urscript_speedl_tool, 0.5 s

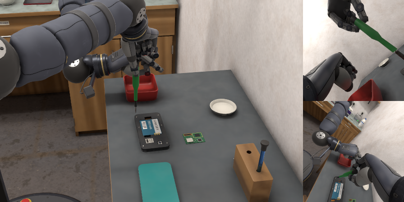R -38 456 824, 8 100 3, 11 -4 99, 2, tips 16 34 124, 19 59 125, 6 45 63, -10 43 56, -22 42 50. L 17 527 946, 85 49 19, -51 86 6, 0, tips 21 -44 80, 18 -48 125, 6 -43 74, -10 -40 67, -22 -39 60. Base. Camera 1489, 0 56 83, 100 1 0

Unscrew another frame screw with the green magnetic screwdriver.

speedl(in_tool([-0.052, 0.015, 0.004, 0.11, -0.07, 1.46]), a=5) # right
rq_move(255) # right
set_thumb([0.000, 0.000, 0.000]) # right
set_index([0.000, 0.000, 0.000]) # right
set_middle([0.000, 0.000, 0.000]) # right
set_ring([0.000, 0.000, 0.000]) # right
set_little([0.000, 0.000, 0.000]) # right
speedl(in_tool([0.000, -0.001, 0.001, 0.00, 0.00, 0.00]), a=5) # left
rq_move(255) # left
set_thumb([0.000, 0.000, 0.000]) # left
set_index([0.000, 0.000, 0.000]) # left
set_middle([0.000, 0.000, 0.000]) # left
set_ring([0.000, 0.000, 0.000]) # left
set_little([0.000, 0.000, 0.000]) # left
set_base([0.000, 0.000, 0.000])
